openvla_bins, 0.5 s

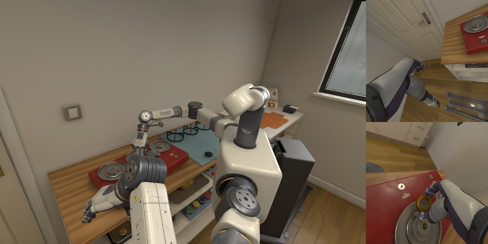R -231 193 1027, -6 90 42, -13 41 -90, 47, tips 15 15 124, 24 77 125, 6 77 125, -10 43 56, -22 42 51. L -192 263 502, -6 90 42, 97 15 -18, 96, tips 15 12 123, 21 -106 124, 4 -106 125, -13 -107 122, -28 -104 102. Base. Camera 754, 6 -90 -42

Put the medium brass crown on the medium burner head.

48 137 83 129 133 129 86 128 128 128 128 128 128 128 128 128 128 128 128 128 128 128 128 128 128 128 128 128 255 128 128 128 128 128 128 128 128 128 128 128 128 128 128 128 128 128 128
